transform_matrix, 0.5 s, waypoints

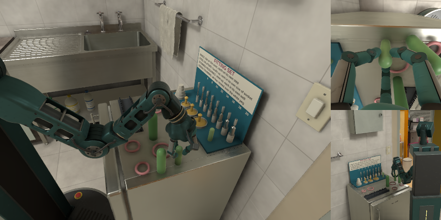R 548 175 70, 0 0 -100, -100 -10 0, 20, tips 0 -19 152, 15 9 152, -17 10 152. Base. Camera 600 -256 588, -19 77 -61, 97 25 2
matrix: 0.098 -0.995 0.004 0.548 -0.995 -0.098 0.003 0.175 -0.003 -0.004 -1.000 0.070; gripper: 0.020; thumb: 0.000 -0.019 0.152; index: 0.015 0.009 0.152; middle: -0.017 0.010 0.152
base: 0.000 0.000 0.000

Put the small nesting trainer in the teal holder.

matrix: 0.122 -0.993 -0.004 0.572 -0.993 -0.122 0.004 0.207 -0.005 0.003 -1.000 0.106; gripper: 0.005; thumb: 0.000 -0.011 0.149; index: 0.005 0.003 0.147; middle: -0.006 0.004 0.147
